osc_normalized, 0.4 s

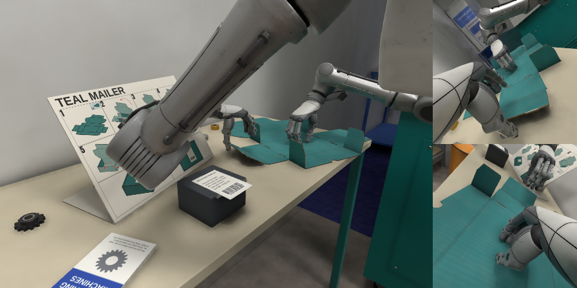R 569 -197 18, -6 0 -100, 3 100 -1, 26, tips 15 29 134, 25 71 135, 7 72 134, -11 75 131. L 566 76 71, 6 -30 -95, -18 93 -31, 84, tips 10 0 134, 24 -100 136, 6 -100 135, -11 -100 131. Base. Camera -145 513 372, 84 -41 -36, -44 -90 -1

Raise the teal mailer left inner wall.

[0.000, 0.000, 0.000, 0.000, 0.000, 0.000, 0.42, 0.000, 0.000, 0.000, 0.000, 0.000, 0.000, 0.000, 0.000, 0.000, 0.000, 0.000, 0.000, -0.007, -0.006, -0.138, -0.012, 0.007, 0.000, -0.27, 0.007, -0.041, 0.002, -0.001, 0.035, 0.000, 0.000, 0.035, 0.000, 0.000, 0.029, 0.000, 0.000, 0.000, 0.000]
